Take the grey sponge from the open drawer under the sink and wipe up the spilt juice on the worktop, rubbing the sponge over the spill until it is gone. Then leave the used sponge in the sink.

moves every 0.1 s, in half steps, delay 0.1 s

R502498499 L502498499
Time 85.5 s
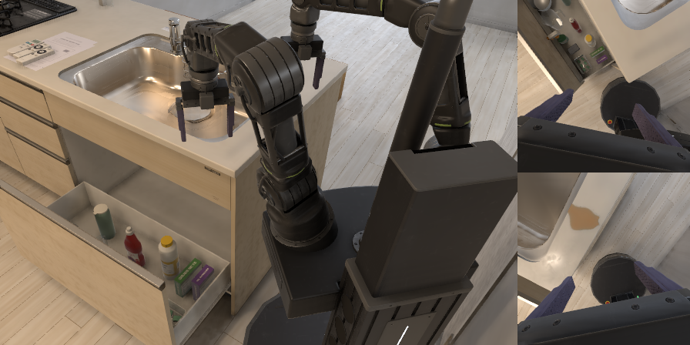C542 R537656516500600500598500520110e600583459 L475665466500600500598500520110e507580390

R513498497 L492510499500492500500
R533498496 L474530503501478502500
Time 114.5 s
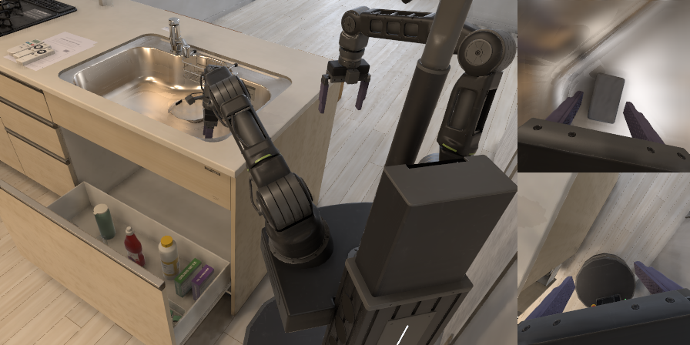C542 R572672514500600500598500520110e627594450 L465730553485599499489499599076e490637474

L509406472
L511408466
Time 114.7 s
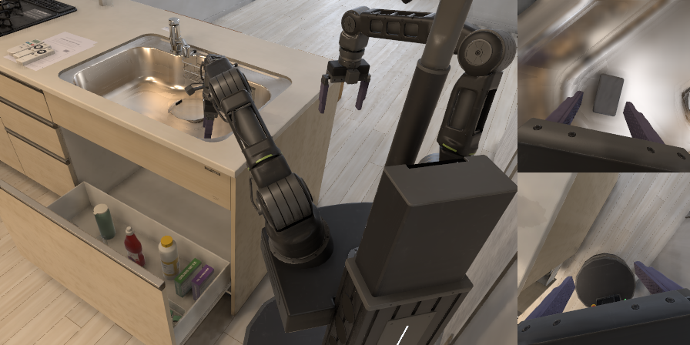C542 R572672514500600500598500520110e627594450 L466717550485599499489499599076e490631470

L511410460e494446458
L513414456
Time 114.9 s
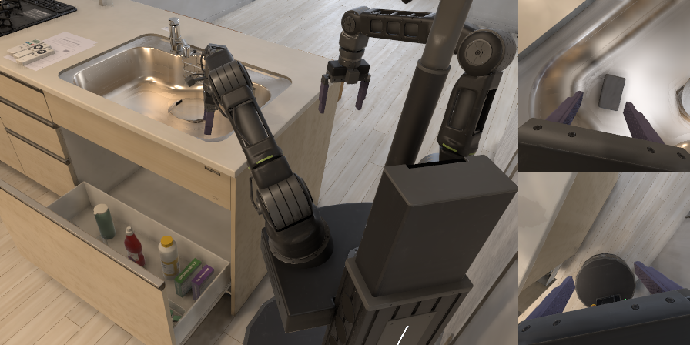C542 R573672514500600500598500520110e627594450 L467710546485599499489499599076e490624465

L513422456
L513432461
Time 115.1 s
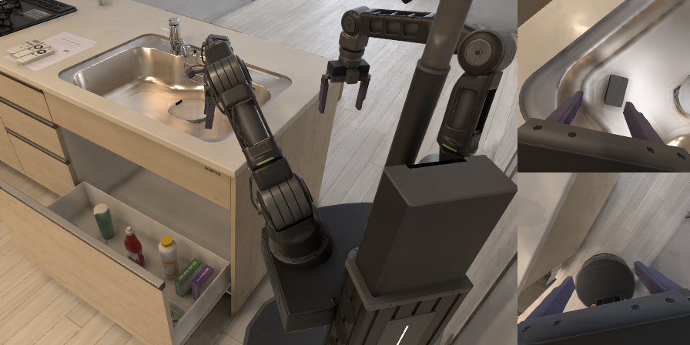C542 R572672514500600500598500520110e627594450 L469701542485599499489499599076e490618460

L510452474
L506478488
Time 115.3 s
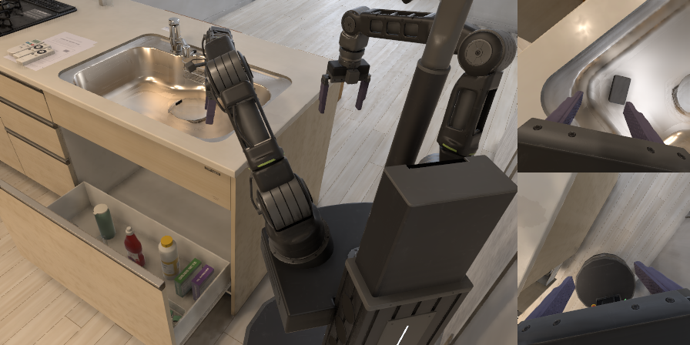C542 R573672514500600500598500520110e627594450 L470695539485599499489499599076e490615456

hold
hold
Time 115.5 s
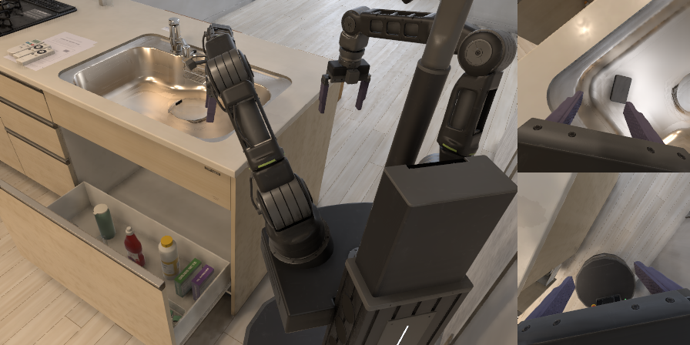C542 R572672514500600500598500520110e627594450 L470695538486599499489500599076e491615456

hold
hold
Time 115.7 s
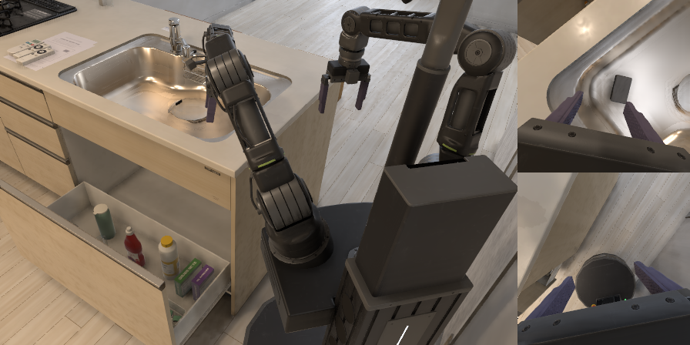C542 R572672514500600500598500520110e627594450 L470695538486599499489500599076e491615456

hold
hold
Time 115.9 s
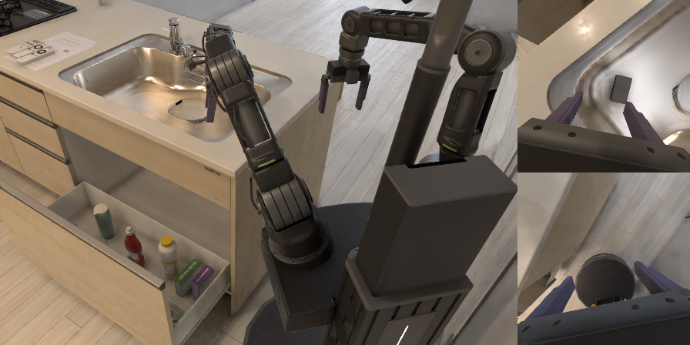C542 R572672514500600500598500520110e627594450 L470695538486599499489500599076e490615456

hold
hold
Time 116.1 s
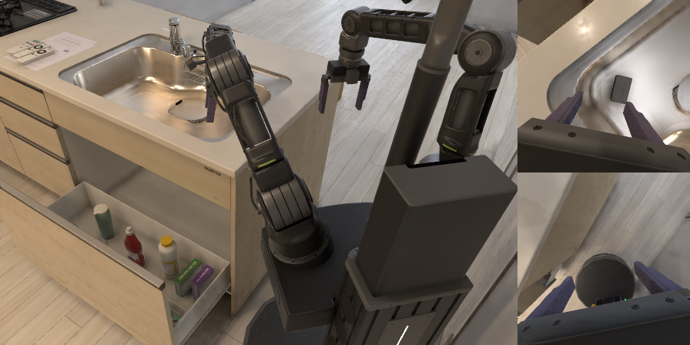C542 R572672514500600500598500520110e627594450 L470695538486599499489500599076e490615456

hold
hold
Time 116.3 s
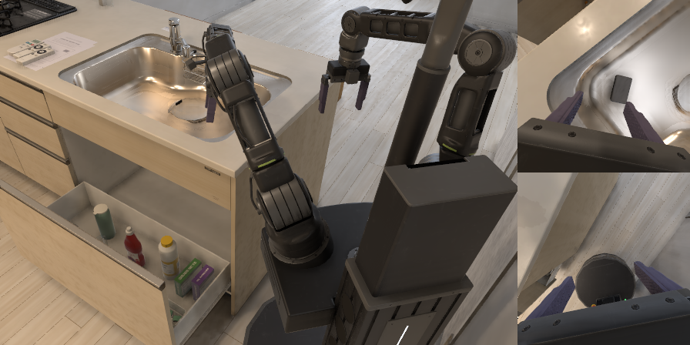C542 R572672514500600500598500520110e627594450 L470695538486599499489500599076e490615456

hold
hold
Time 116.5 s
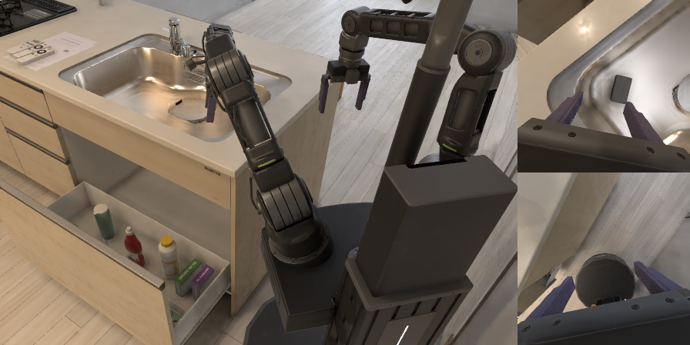C542 R572672514500600500598500520110e627594450 L470695538486599499489500599076e490615456

hold
hold
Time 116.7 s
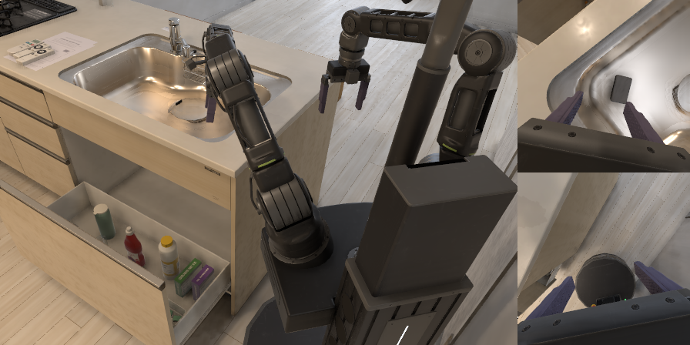C542 R572672514500600500598500520110e627594450 L470695538486599499489500599076e490615456

hold
hold
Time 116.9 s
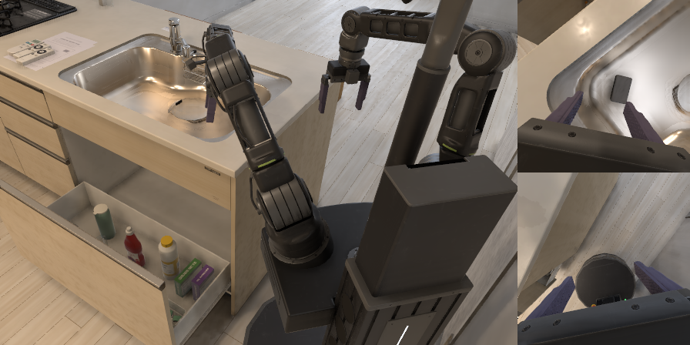C542 R572672514500600500598500520110e627594450 L470695538486599499489500599076e490615456

done
